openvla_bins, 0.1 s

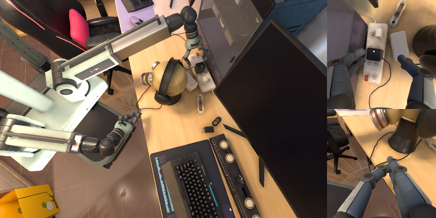R -156 24 868, 37 -59 72, 93 24 -28, 0, tips 0 19 139, 12 21 158, -12 21 158. L 186 -268 881, 31 59 75, -91 42 5, 74, tips 0 46 146, 12 -45 146, -12 -45 146. Camera 899, 0 -33 -94

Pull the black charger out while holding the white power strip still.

128 128 128 128 128 128 0 128 128 128 128 129 128 128 129 128 135 130 137 128 129 130 149 128 128 128 128 128 128 128 128 128
